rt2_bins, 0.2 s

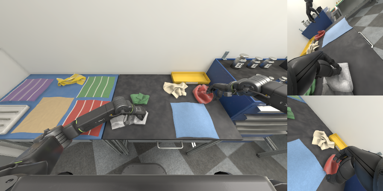R 496 -409 953, 0 0 -100, 98 18 0, 44, tips 13 11 104, 18 67 105, 3 68 105, -11 68 102, -23 70 92. L 408 15 834, 0 -1 -100, -34 94 0, 0, tips 14 -37 105, 22 -40 105, 3 -38 105, -8 -36 47, -18 -35 43. Base. Head 0 50. Camera 130 -1 1396, 64 0 -77, 0 -100 0

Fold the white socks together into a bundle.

0 128 128 128 128 128 128 114 128 128 128 128 128 128 128 128 128 128 128 128 128 128 128 130 126 125 128 128 136 255 128 128 128 128 128 128 128 128 128 128 128 128 128 128 128 128 128 128 128 128
